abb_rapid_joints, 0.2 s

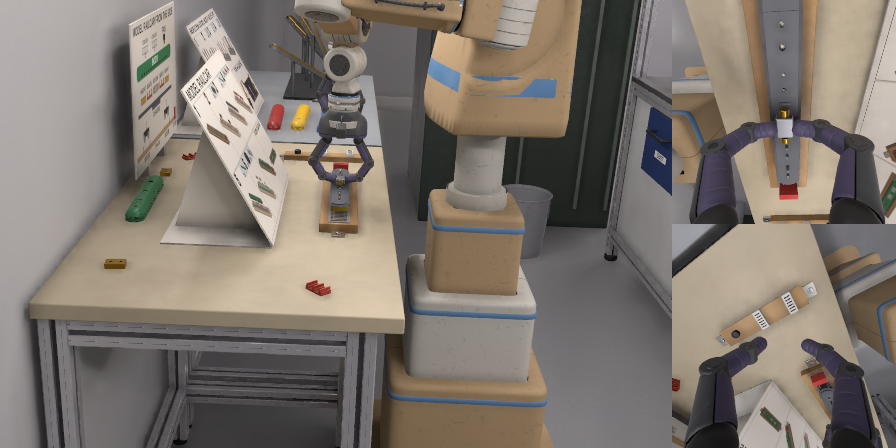R joints 110 24 -108 127 -71 8 42, 297 -180 107, -1 0 -100, -86 51 1, 40, tips 0 -28 146, 0 28 147. L joints 99 8 -111 118 -68 -2 19, 283 113 43, 0 0 -100, 100 1 0, 13, tips 0 16 129, 0 -14 130. Torso joints 528. Base. Camera 256 1734 548, 2 -94 -34, -100 -4 4
T_ROB_R: MoveAbsJ [109.8,23.7,-108.4,127.1,-71.2,7.7,42.4], vmax, fine, tool0;
T_ROB_R: g_MoveTo 40.0;
T_ROB_R: Set_thumb [0.0,-28.2,146.3];
T_ROB_R: Set_index [0.0,28.4,146.7];
T_ROB_L: MoveAbsJ [99.2,8.1,-111.3,117.7,-68.4,-1.8,18.6], vmax, fine, tool0;
T_ROB_L: g_MoveTo 12.9;
T_ROB_L: Set_thumb [0.0,15.9,129.2];
T_ROB_L: Set_index [0.0,-13.6,129.7];
Set_torso [528.4];
Set_base [0.0,0.0,0.0];

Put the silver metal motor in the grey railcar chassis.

T_ROB_R: MoveAbsJ [109.8,23.7,-108.4,127.1,-71.2,7.8,42.3], vmax, fine, tool0;
T_ROB_R: g_MoveTo 39.8;
T_ROB_R: Set_thumb [0.0,-28.1,146.3];
T_ROB_L: MoveAbsJ [98.6,8.1,-111.8,117.2,-68.2,-2.3,18.0], vmax, fine, tool0;
T_ROB_L: g_MoveTo 0.0;
T_ROB_L: Set_thumb [0.0,10.4,126.8];
T_ROB_L: Set_index [0.0,-4.8,125.3];
Set_base [0.1,-0.1,0.0];
